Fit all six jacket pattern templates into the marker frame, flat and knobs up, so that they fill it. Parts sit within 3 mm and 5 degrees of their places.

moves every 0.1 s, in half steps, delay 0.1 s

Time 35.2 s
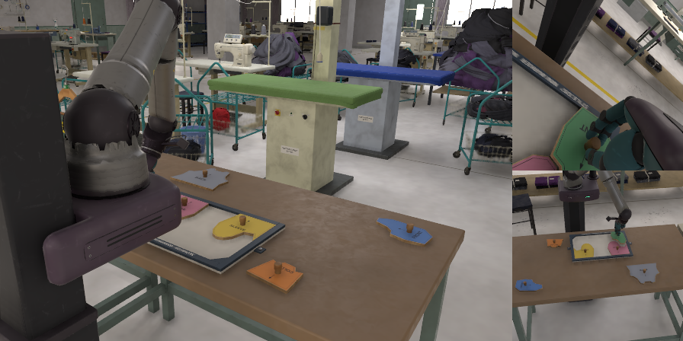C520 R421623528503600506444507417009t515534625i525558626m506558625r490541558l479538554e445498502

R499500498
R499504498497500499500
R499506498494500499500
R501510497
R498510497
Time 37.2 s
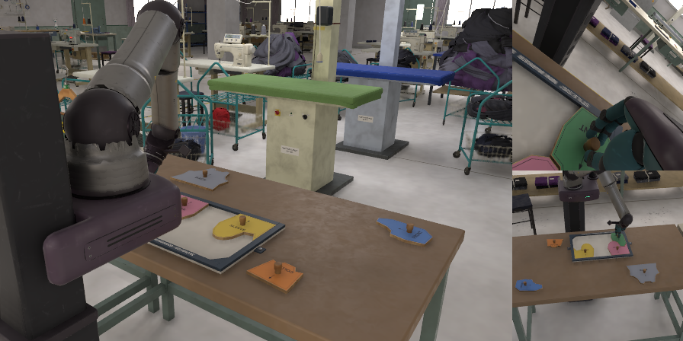C520 R420628528500600498444498417013t515531625i525559626m506558625r490541558l479538554e445505506

R501476497t500490500i499512500
R503460501500502500500t500495500i499507500r499501504l500501504
R509446520500510500500r499500504
R519440545500522500500i499499500r500500503l500501503
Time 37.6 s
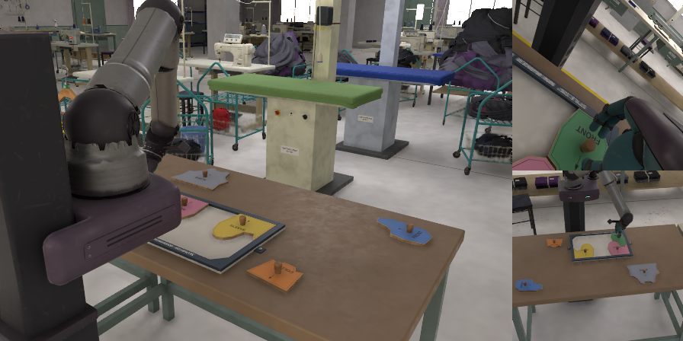C520 R420625529500600498444498417036t515521625i525572626m506571625r490541561l479538556e445502505

R527454567500542500500t500501500r500500502
R532474578500558500500r500500502l500500501
R534490581500568500500e535520505
R532496582501572502500r500499501e531520506
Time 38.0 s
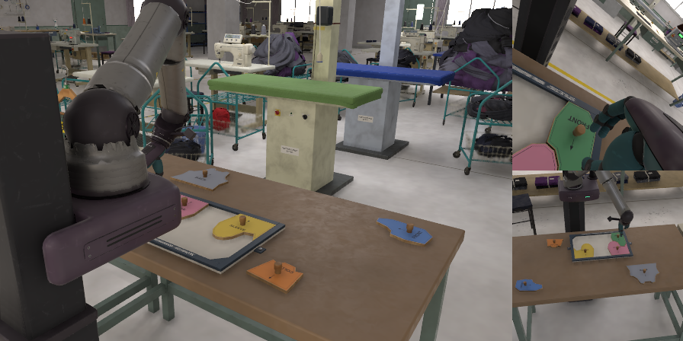C520 R424617538500600498428498430035t515522625i524571626m506571625r490541565l479539559e449501503

R532498582503574501500r500499501
R532498582502574499500
R532498582502574499500
R532500582502574499500
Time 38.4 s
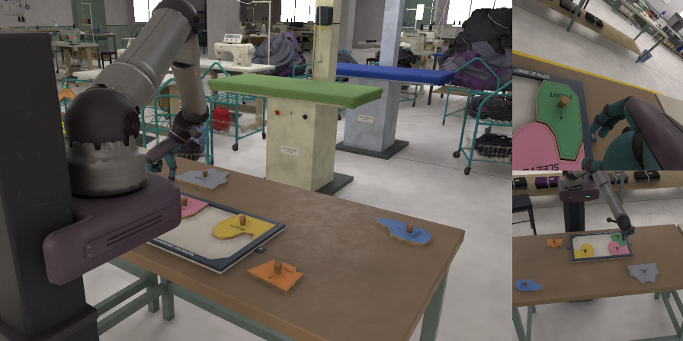C520 R429617552499600499406499466034t515522625i524571626m506571625r490540566l479539559e454504504

R532500582502574499500
R532498582502574499500
R532498582503574501500
R532498582503574501500
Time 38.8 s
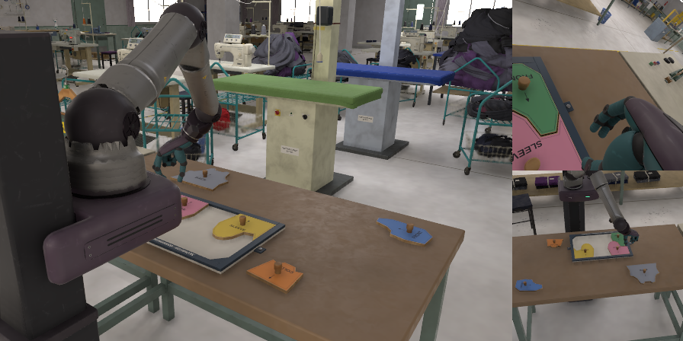C520 R434617567499600499400499508034t515522625i524571626m506571625r490540566l479539559e457506504

R534498581502574499500e493510507
R532498582502574499500e482510510
R531498583502574499500
R531498583502574499500
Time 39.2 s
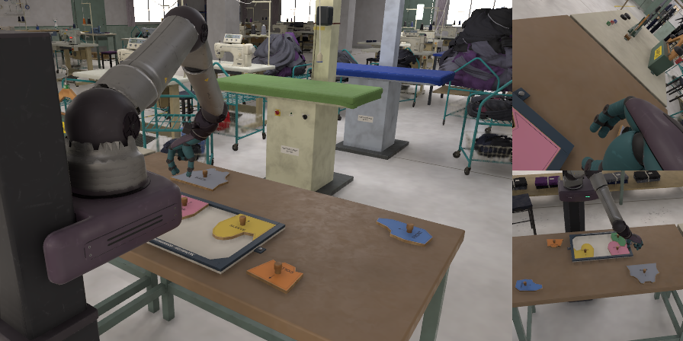C520 R440617581499600499413500549034t515522625i524571626m506571625r490540566l479539559e457508505

R531498580502574499500
R531498580502574499500
R530498582501574497500
R531498583501572497500
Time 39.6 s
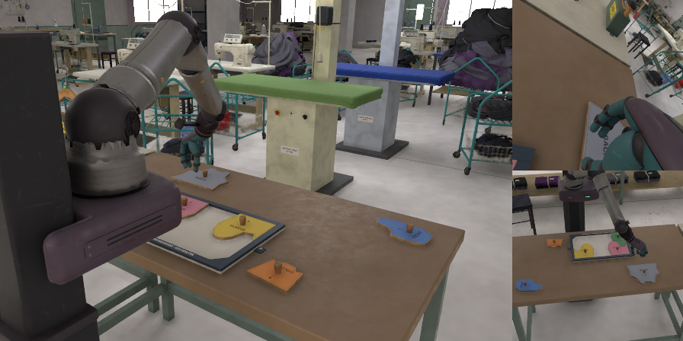C520 R445617595499600499441500581034t515522625i524571626m506571625r490540566l479539559e452510507

R530504586501568497500
R529510584503558498500
R522522567503540498500
R514530544503522498500
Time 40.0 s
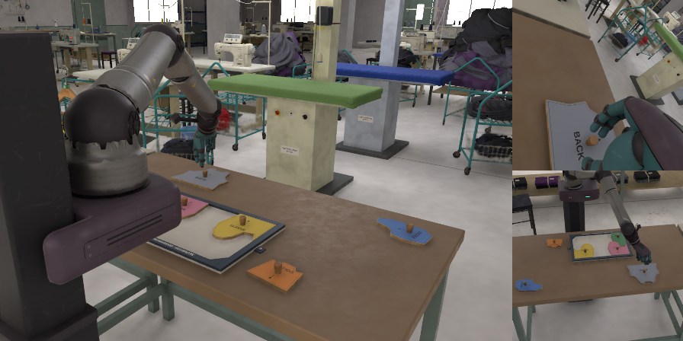C520 R451618609499600499477501597034t515522625i524571626m506571625r490540566l479539559e442519511

R506526520
R502514506
hold
hold
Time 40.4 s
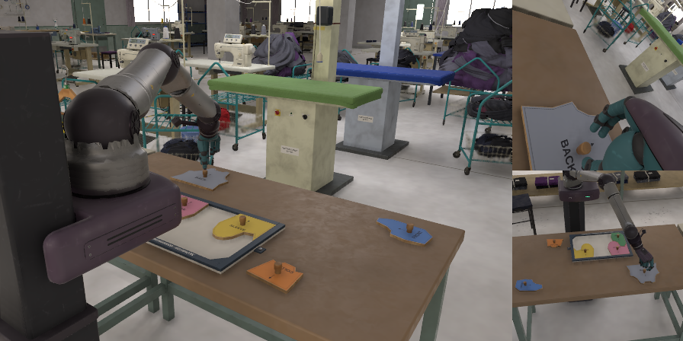C520 R453622615500600500487500599034t515522625i524571626m506571625r490540566l479539559e440528513

R499498498500500500500
hold
R501498497
hold
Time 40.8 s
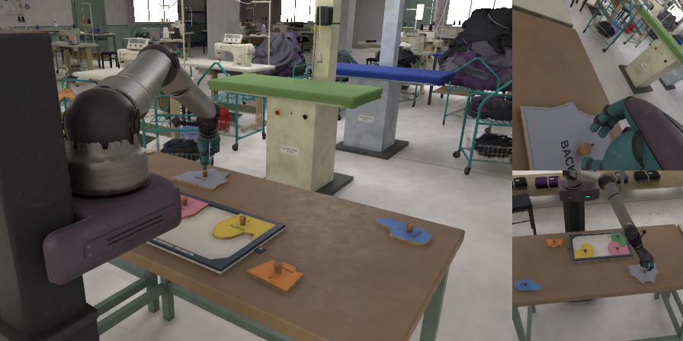C520 R453622616500600500487500599034t515522625i524571626m506571625r490540566l479539559e440528514

hold
hold
R502496496
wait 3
R501508497t500506500i500494500m500496501
R501520497
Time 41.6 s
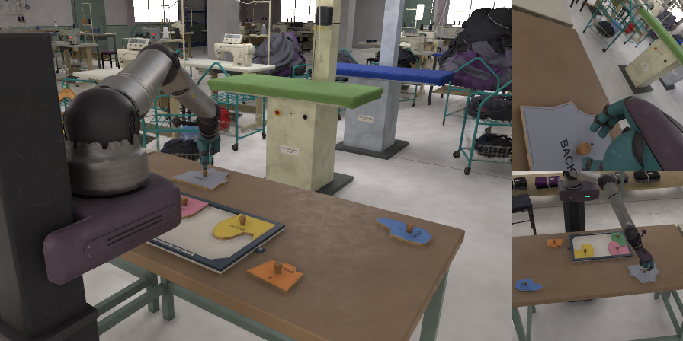C520 R453622616500600500487500599034t515522625i524571626m506571625r490540566l479539559e440528514

R501532497t500506500i500494500m500495500
R501534497t500505500i500494500m500494500
R502528496t500505500i500494500m500494500
R502518496t500505500i500494500m500495500
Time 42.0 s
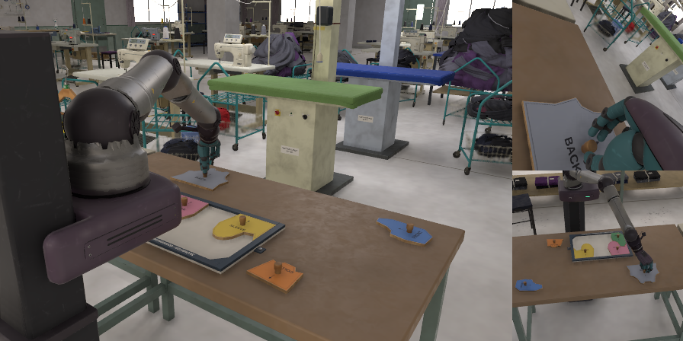C520 R453627616500600500487500599018t515530625i524562626m506564626r490540566l479539559e440532514

R502510496t500505500i500494500m500494500
Rt500500499i500497500m500494500
R501500497i500499499m500494499
Rt500508498i499495498m500498498
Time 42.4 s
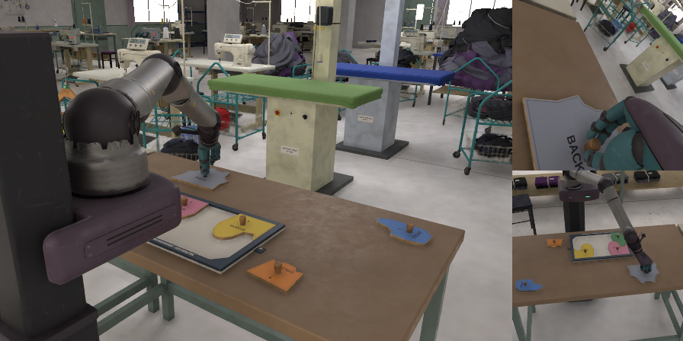C520 R453629616500600500487500599012t515531625i524558626m506558626r490540566l479539559e441534514

Rt501516497i499493498m500497498r500501498l500500498
Rt501517496i499493498m500496498r500500497l501500497
Rt502516495i498492497m500495497r500500497
Rt502517495i498491497m499493497r500500497l501501497
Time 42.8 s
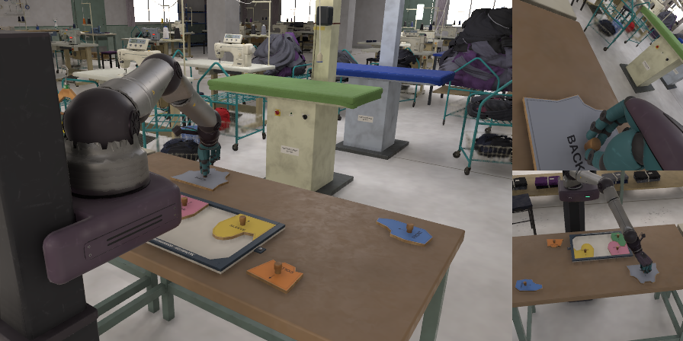C520 R453629616500600500487500599010t515533625i524558626m506558625r490540563l479539557e441534514

Rr500500497
Rt502517494r500500497l500500498
Rt502519493i497490496m500493496r500500497l500500498
Ri497489496l500500498
Rm500493497l501498500
Ri498492497l501499501
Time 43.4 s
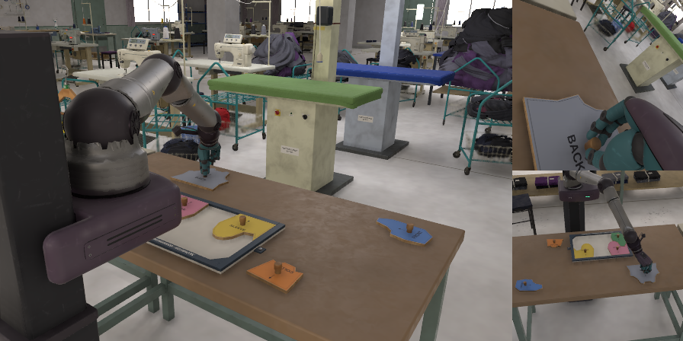C520 R453629616500600500487500599009t515534625i524558626m506558625r490540559l479539553e441534514

Rr500501499l501499501
hold
Ri498491497
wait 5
R501478497
R501456494e488470496
R500430483
R500420461
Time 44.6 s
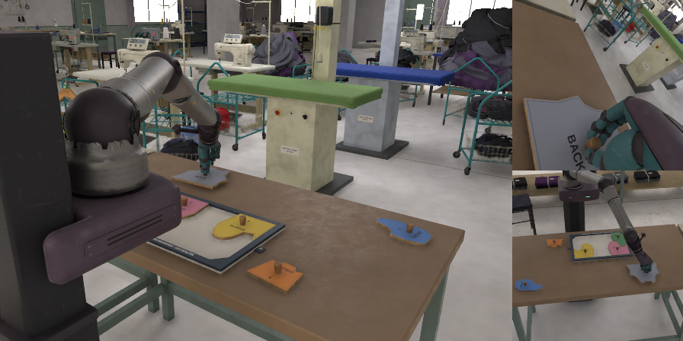C520 R453627616500600500487500599009t515535624i524559626m506558625r490541558l479538554e440531514

R500434427
R500462395502500499500
R501486371502500499500
R499496362502500499500
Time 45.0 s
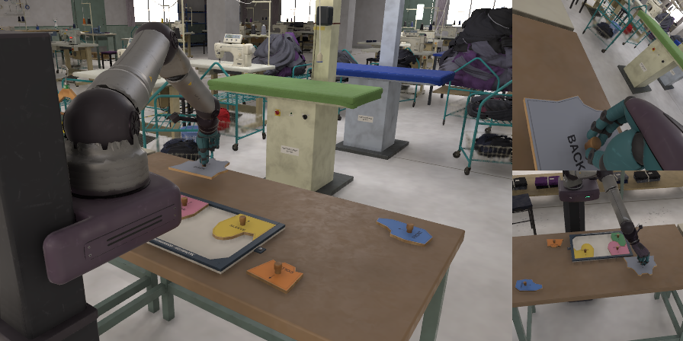C520 R453617606500600501487499599009t515535624i524559626m506558625r490541558l479538554e441513510

R497498359
R496500357
R496500357499500498500
R495498360501498497500
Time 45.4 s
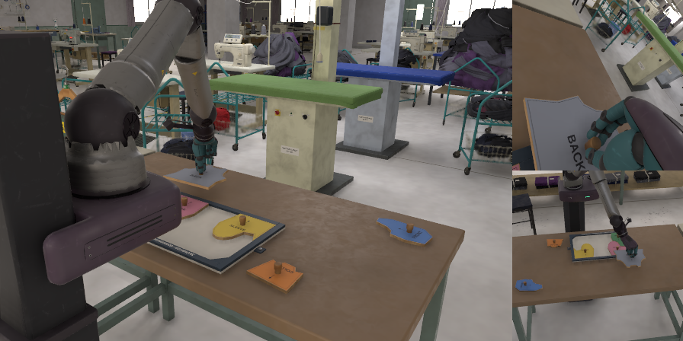C520 R453617584501600502488498599009t515535624i524559626m506558625r490541558l479538554e459498499

R496494361502498499500
R495494363503498501500e632514406
R496494364503500501500e612516408
R496496364503500501500
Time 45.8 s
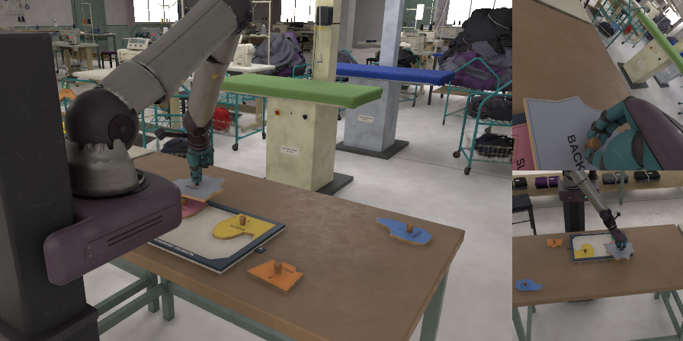C520 R453617560502600503487498599009t515535624i524559626m506558625r490541558l479538554e485497483

R496496364503500498500
R498496363
R497498361502500499500
R499500365e558520411
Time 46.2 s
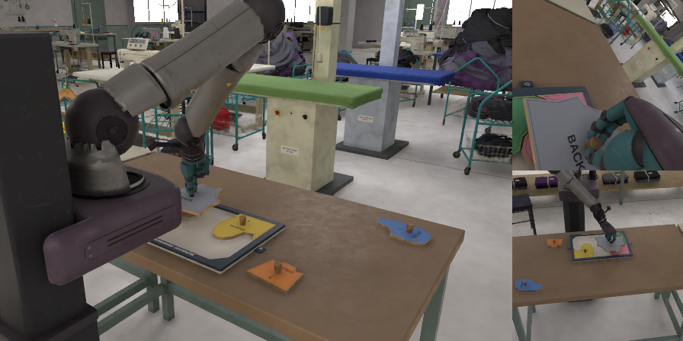C520 R452616538504600505487496599009t515535624i524559626m506558625r490541558l479538554e499499468

R497510376e556534420
R498520395502500499500e550546436
R497534429
R497540461
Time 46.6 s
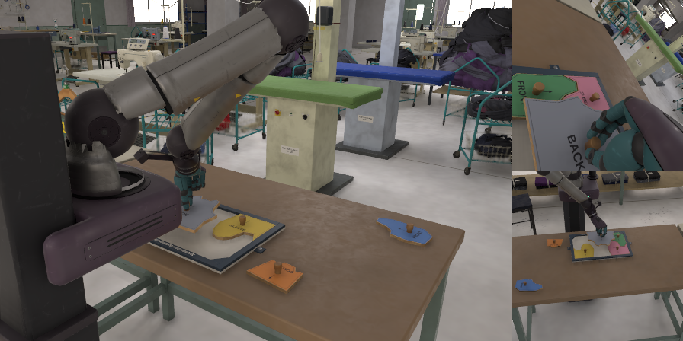C520 R452618517504600505487495599009t515535624i524559626m506558625r490541558l479538554e509504455

R499530484
hold
hold
hold
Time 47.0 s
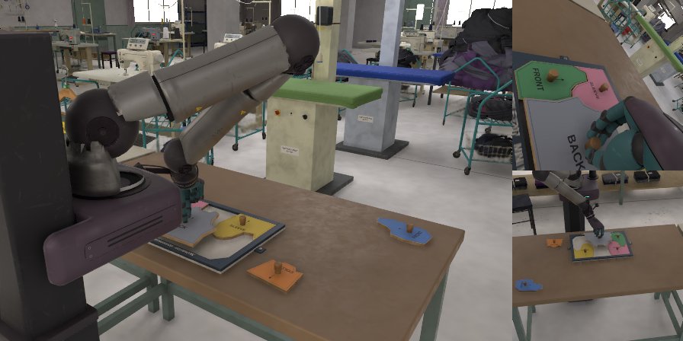C520 R452623512504600506487495599009t515535624i524559626m506558625r490541558l479538554e513511453

R499500498
hold
R499500498502498503500
R499500498506496505500
R501502497
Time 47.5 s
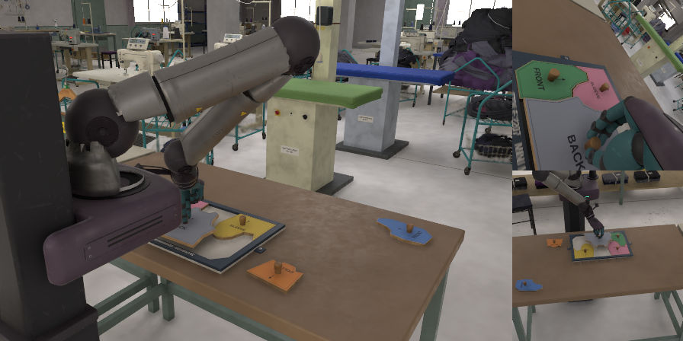C520 R452623512503600506487494599009t515535624i524559626m506558625r490541558l479538554e513512453

R501502497505498504500
R499506498
R499508498
R498508497
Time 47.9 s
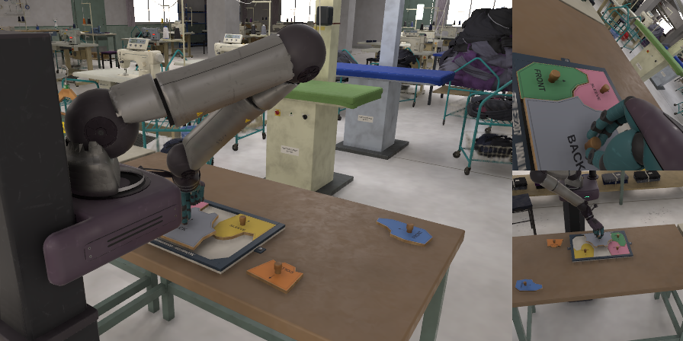C520 R452624512501600509486491599009t515535624i524559626m506558625r490541558l479538554e515515450

R495506493
R495506493498500501500
R497508495495500503500
R500510500492500506500
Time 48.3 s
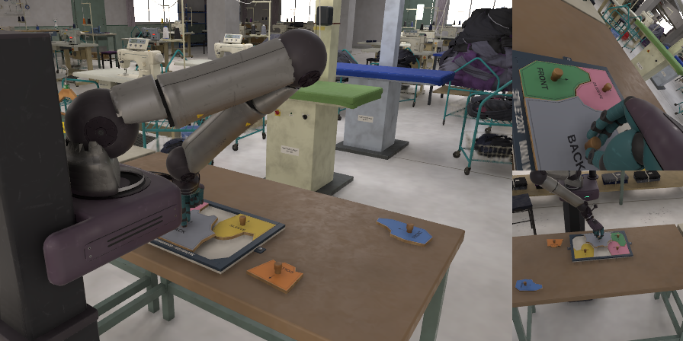C520 R452626512501600509486492599009t515535624i524559626m506558625r490541558l479538554e516517450

R500512500492500506500
R500512500492500506500
hold
hold
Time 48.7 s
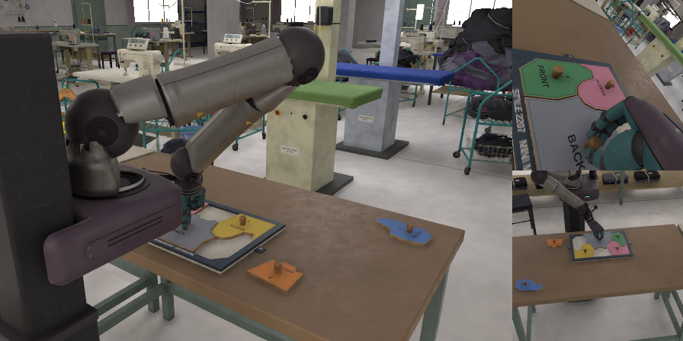C520 R452628512498600504486496599009t515535624i524559626m505558625r490541558l479538554e515516452

hold
Rt502517494i498491497
Rt501508498i499496499m500496499
Rt500499500i500501500m500501500
R498498497t500498500i500502500m500502500
Rt500496500i500504500m500504500
R499496498t500489500i500512499m500511500r500500502l500500502
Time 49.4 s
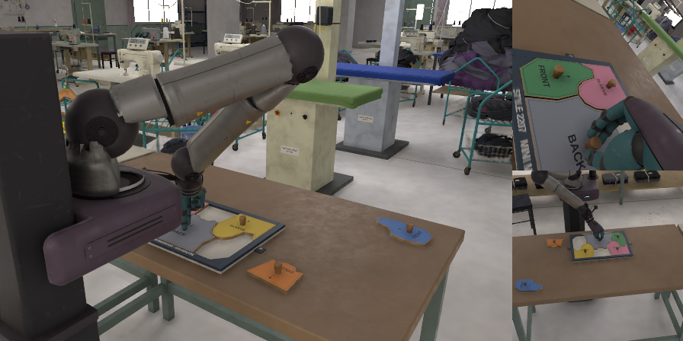C520 R452628512497600503486496599013t515533624i524561626m505561626r490541558l479538554e515516452

R499492498i500512499m501513499r500499504l500500503
R500478500i500507499m501508499r500499504
R504462499500502500500i500501500m501502500r500500504l500500502
R527446501500506500500m500499500r499501503l500500502e482432466
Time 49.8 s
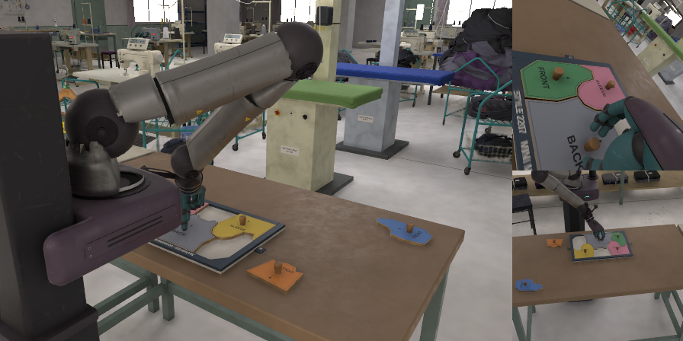C520 R452626512497600503486496599035t515523624i524572625m506573625r491540562l479538557e514514452

R556440500500514500500r500500502e479420444
R592454502500528500500m500499500r500500502e483434434
R616474502500542500500l500501501e492456435
R633490503500550500500e497476443
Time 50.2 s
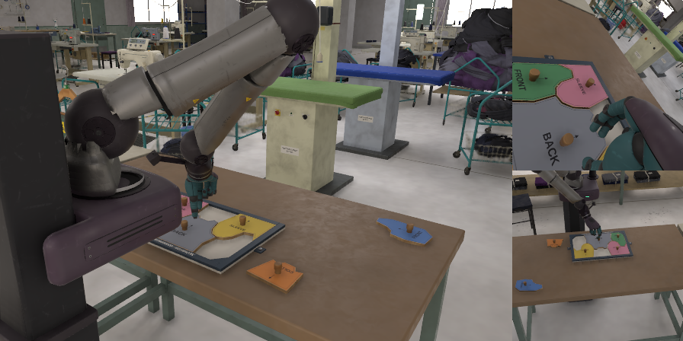C520 R462617512498600503496497600034t515522624i524572626m506572625r490540565l479538559e511502445

R640496503499554498500e498482455
R642498504499556498500e496484466
R640498503499558498500e494486477
R640498503499558498500e492488488
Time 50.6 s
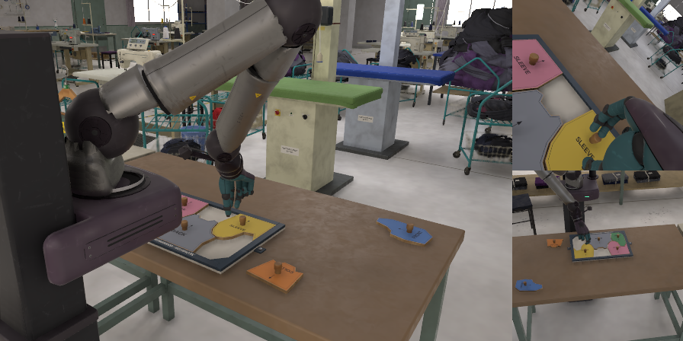C520 R482617513498600503523497597034t515522624i524572626m506571625r490540566l478539559e511499436

R640498503499556498500e493488500
R639498504499556498500e492488510
R639498504499556498500e492490520
R639498504499556498500e492494527
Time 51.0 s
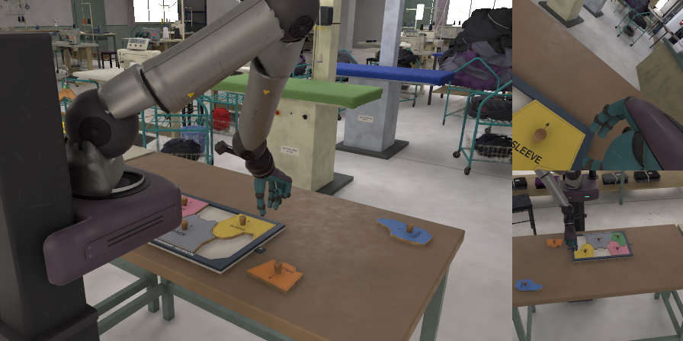C520 R509617514500600503557498582034t515522624i524572626m506571625r490540566l478539559e509496435

R639498504500556500500e492496535
R640498505500556500500e492500542
R640498505499558498500e494506548
R639498504497558499500e498514550
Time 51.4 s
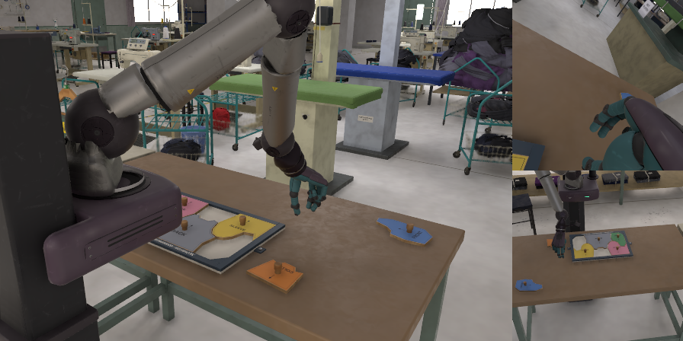C520 R533617515500600502580499559034t515522624i524572626m506571625r490540566l478539559e508496440

R639496504497558499500e503524547
R639498504500556500500
R639498504500556500500
R639498504500556500500
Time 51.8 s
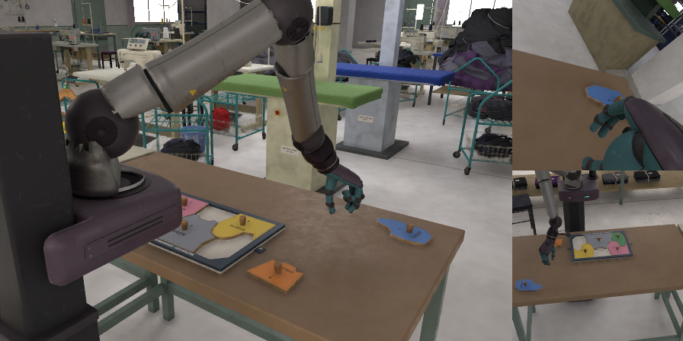C520 R556617516500600501595499530034t515522624i524572626m506571625r490540566l478539559e509499448

R639498504499556498500
R640498505499556498500
R637498505500556500500
R627504504500550500500
